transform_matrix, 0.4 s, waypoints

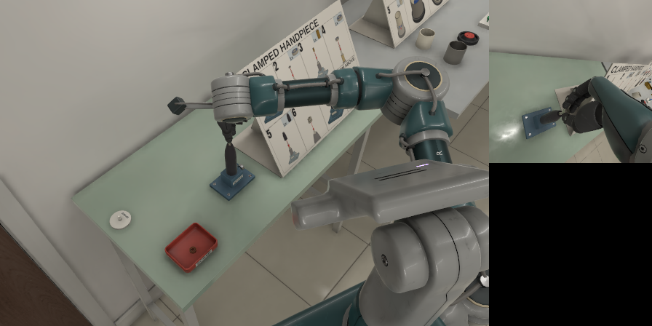R 580 -30 183, 0 0 -100, 92 -38 0, 5, tips 16 37 124, 24 57 125, 7 57 125, -10 43 58, -22 41 52. Base. Camera -31 193 864, 59 -25 -77, -42 -91 -3
matrix: 0.382 0.924 -0.005 0.580 0.924 -0.382 -0.001 -0.030 -0.003 -0.004 -1.000 0.183; gripper: 0.005; thumb: 0.016 0.037 0.124; index: 0.024 0.057 0.125; middle: 0.007 0.057 0.125; ring: -0.010 0.043 0.058; little: -0.022 0.041 0.052
base: 0.000 0.000 0.000

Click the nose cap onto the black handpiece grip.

matrix: 0.385 0.923 -0.006 0.580 0.923 -0.385 -0.002 -0.031 -0.004 -0.005 -1.000 0.176; gripper: 0.000; thumb: 0.016 0.043 0.122; index: 0.023 0.054 0.124; middle: 0.006 0.054 0.124; ring: -0.010 0.043 0.057; little: -0.021 0.040 0.053
base: 0.000 0.000 -0.001
